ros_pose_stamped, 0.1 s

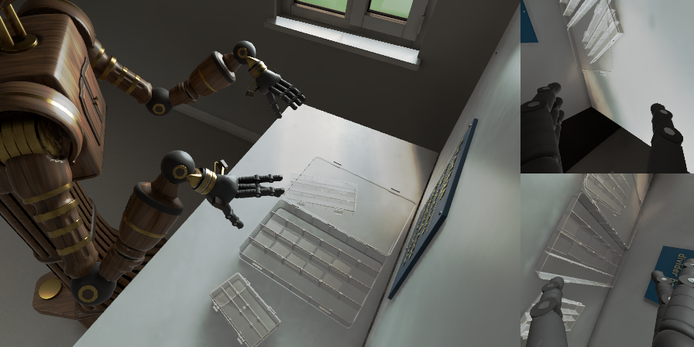R 533 -358 190, 73 -21 -65, 65 -4 75, 126, tips 0 -76 145, 23 103 129, 0 74 147, -23 103 129. L 735 39 174, 50 -60 -62, -24 59 -77, 126, tips 0 76 145, 23 -74 146, 0 -74 147, -23 -74 147. Camera 413 -896 945, 16 65 -75, 97 -23 0
right_pose: {position: {x: 0.5326, y: -0.3580, z: 0.1901}, orientation: {x: 0.684, y: 0.597, z: 0.230, w: 0.352}}
right_gripper: {position: 0.1261}
right_thumb: {thumb_x: 0.0000, thumb_y: -0.0757, thumb_z: 0.1450}
right_index: {index_x: 0.0230, index_y: 0.1027, index_z: 0.1291}
right_middle: {middle_x: 0.0000, middle_y: 0.0737, middle_z: 0.1469}
right_ring: {ring_x: -0.0230, ring_y: 0.1027, ring_z: 0.1291}
left_pose: {position: {x: 0.7353, y: 0.0390, z: 0.1741}, orientation: {x: -0.222, y: 0.872, z: -0.394, w: 0.188}}
left_gripper: {position: 0.1261}
left_thumb: {thumb_x: 0.0000, thumb_y: 0.0761, thumb_z: 0.1450}
left_index: {index_x: 0.0230, index_y: -0.0743, index_z: 0.1462}
left_middle: {middle_x: 0.0000, middle_y: -0.0744, middle_z: 0.1466}
left_ring: {ring_x: -0.0230, ring_y: -0.0744, ring_z: 0.1466}

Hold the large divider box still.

finished: true
